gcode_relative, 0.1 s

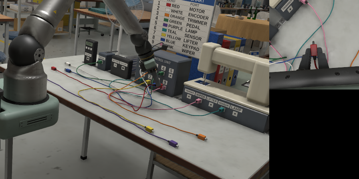R 610 -162 915, 34 -36 -87, -73 -69 0, 15. Base. Camera -615 -978 1364, 75 58 -32, 64 -76 14

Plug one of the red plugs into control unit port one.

G91 G1 X9.4 Y21.0 Z2.7 A-0.2 B0.0 C3.9 S0.0
